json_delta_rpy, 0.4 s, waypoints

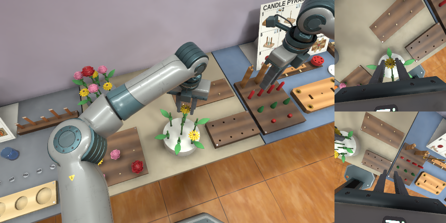R 591 -344 247, 1 0 -100, 31 -95 0, 26. L 626 -65 155, 0 0 -100, -50 -86 0, 38. Base. Camera 298 90 793, 47 -12 -88, -29 -96 -2

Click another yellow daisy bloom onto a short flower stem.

{"right": {"position": {"x": 0.0, "y": 0.1, "z": 0.6}, "rotation": {"roll": -0.3, "pitch": -0.1, "yaw": -0.1}}, "left": {"position": {"x": -2.9, "y": 2.5, "z": -10.6}, "rotation": {"roll": 0.4, "pitch": 0.1, "yaw": 0.0}, "grip": 0.24}, "base": {"forward": 0.0, "left": 0.3, "turn_left": 0.0}}
